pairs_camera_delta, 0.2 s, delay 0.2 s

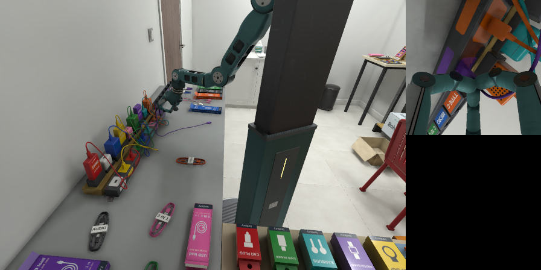R -254 -155 1235, -76 48 43, -63 -70 -33, 1, tips 0 -5 134, 9 5 137, -9 5 136. Base. Camera 580, 1 -85 -53

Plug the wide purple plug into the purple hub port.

position x=-3 y=+1 z=+3 rotation rx=+0.0 ry=+0.3 rz=-0.4 grip=+23 thumb thumb_x=+0 thumb_y=+19 thumb_z=-17 index index_x=-29 index_y=-17 index_z=-34 middle middle_x=+30 middle_y=-17 middle_z=-34 | base forward=+0 left=+0 turn_left=+0.0
